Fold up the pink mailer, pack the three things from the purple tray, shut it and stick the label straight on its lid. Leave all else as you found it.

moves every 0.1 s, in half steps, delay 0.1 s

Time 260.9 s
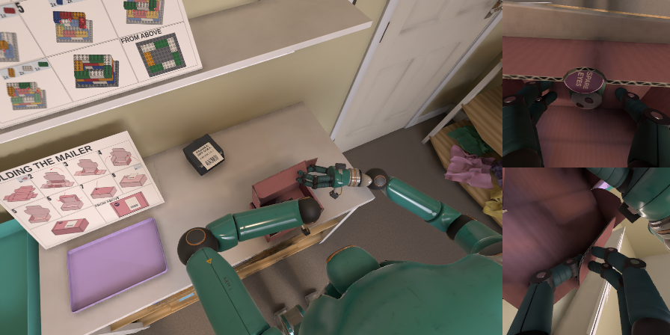C561 R544689347401505510489449415003t500492643i512515647m488509645e665697304 L533723327486594532410502456089t500552646i512445646m488448647e472655281

R499504502494500499500t500507497i500490496m500495498
R497496501476496499500t500502499i500497499m500498499e506484519
R496488498458494499500t500499500i500501500m500501500
R498486499456492498500t500498500i500503500m500503500
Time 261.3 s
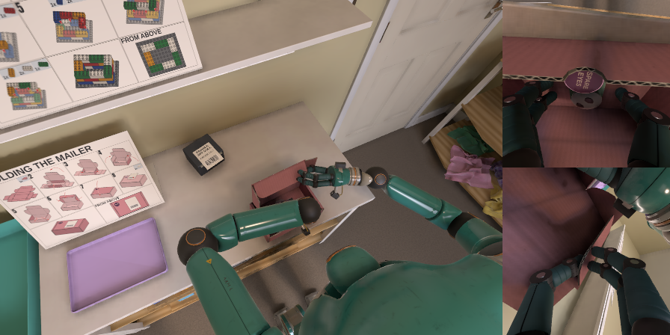C561 R544688347400506508490439421003t500492643i512515647m488508644e665696306 L533723327486594532410502456089t500553646i512445646m488448647e472655281

R498488499461490498500t500497500i500504500m500504500
R498490504465492498500t500496500i500504500m500505500
R500490504465492498500t500495501i500503500m500505501
R501488507456488498500t500485502i500511500m500514502
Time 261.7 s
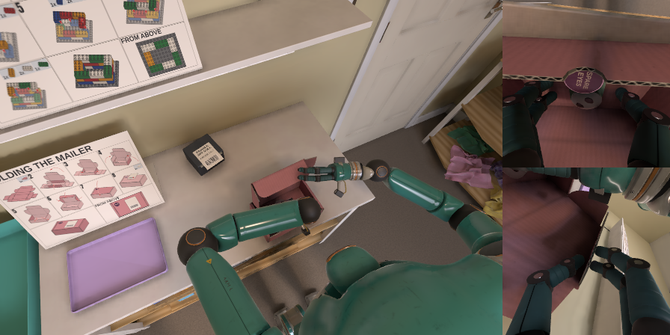C561 R544685347400508499494417445013t500487643i512522647m488514645e666691312 L533723327486594532410502456090t500553646i512445646m488448647e472655281

R500486509446486495500t500491502i500505500m500507502
R498486513445484492500t500486502i500512499m500513501
R505488516450486492500t500483501i500513499m500516500e493476532
R536494523471492496500i500509499e515482510
